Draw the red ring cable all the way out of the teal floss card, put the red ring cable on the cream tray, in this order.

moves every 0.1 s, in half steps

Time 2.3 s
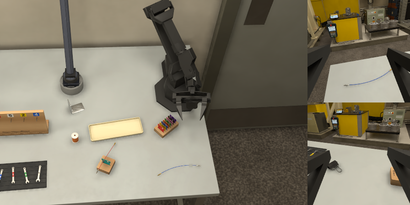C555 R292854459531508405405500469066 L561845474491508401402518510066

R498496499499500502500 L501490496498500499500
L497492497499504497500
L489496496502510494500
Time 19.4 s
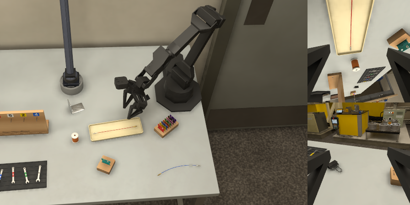C555 R292855459531508405405500469066 L500865492459585466523473406066

done
